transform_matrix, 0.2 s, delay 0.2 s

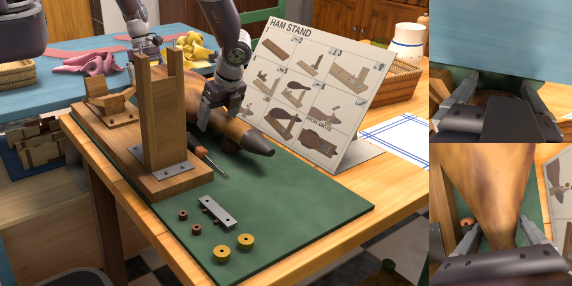R 514 -119 823, -1 34 -94, 100 1 -1, 80. L 508 260 796, 0 -32 -95, 100 1 0, 94. Base. Camera -22 -930 1310, 47 73 -50, 84 -55 -1
right matrix: -0.011 1.000 -0.014 0.514 0.941 0.015 0.338 -0.119 0.338 -0.009 -0.941 0.823; gripper: 0.080
left matrix: -0.015 1.000 0.002 0.508 0.948 0.015 -0.319 0.260 -0.319 -0.003 -0.948 0.796; gripper: 0.094
base: 0.000 0.000 0.000

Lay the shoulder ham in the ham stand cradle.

right matrix: -0.012 1.000 -0.011 0.513 0.939 0.015 0.344 -0.119 0.344 -0.006 -0.939 0.823; gripper: 0.063
left matrix: -0.021 1.000 0.011 0.508 0.913 0.023 -0.407 0.255 -0.407 0.002 -0.913 0.795
